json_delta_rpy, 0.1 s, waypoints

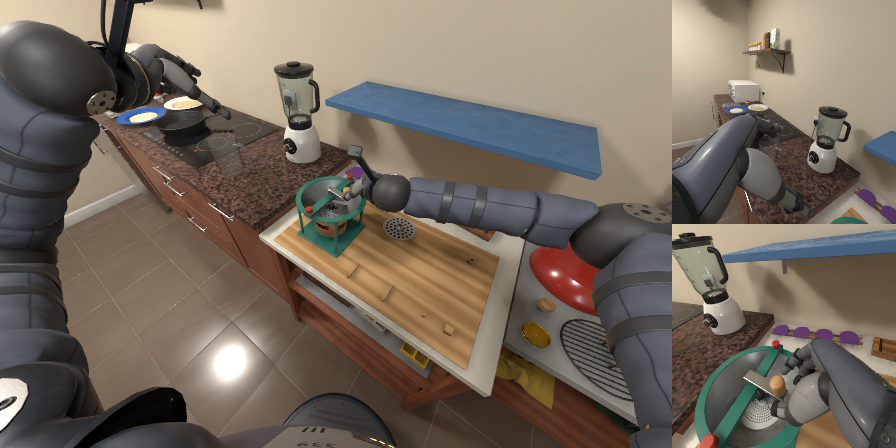R 626 59 1086, 26 63 -73, 93 -36 3, 22, tips 15 21 124, 15 73 126, 6 43 73, -10 40 63, -22 40 56. L 537 318 1350, 72 -28 -63, -59 -73 -34, 96, tips 15 12 123, 21 -106 124, 4 -106 125, -13 -107 122, -28 -104 102. Base. Camera 129 14 1483, 68 11 -73, 17 -99 0

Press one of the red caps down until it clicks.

{"right": {"position": {"x": -4.1, "y": -10.7, "z": 11.8}, "thumb": {"thumb_x": 0.2, "thumb_y": 0.2, "thumb_z": 0.0}, "index": {"index_x": 0.0, "index_y": -0.1, "index_z": 0.0}, "middle": {"middle_x": -0.2, "middle_y": 0.2, "middle_z": 0.4}, "ring": {"ring_x": 0.0, "ring_y": 0.2, "ring_z": 1.3}, "little": {"little_x": 0.8, "little_y": -0.2, "little_z": 1.1}}, "left": {"position": {"x": -0.2, "y": 0.1, "z": 0.6}}, "base": {"forward": -0.1, "left": 0.0, "turn_left": 0.0}}
